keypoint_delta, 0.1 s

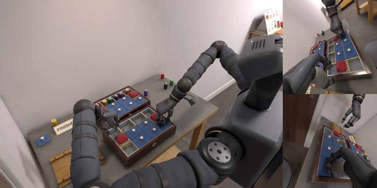R 123 695 673, 2 100 -5, -94 1 -35, 3, tips 15 37 125, 24 56 126, 6 54 125, -10 43 56, -22 42 50. L -131 623 557, 0 100 0, -50 0 -87, 28, tips 15 -25 124, 23 -69 126, 6 -68 125, -10 -40 66, -21 -39 59. Base. Camera 776, 0 60 80, 100 0 0

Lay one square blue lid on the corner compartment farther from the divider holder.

R500500500496501498504501501t501509497i499493498m500497498r500500500l500500500 L500500500503500504498500496t500500500i500500500m500500500r500500500l500500500 B500500500
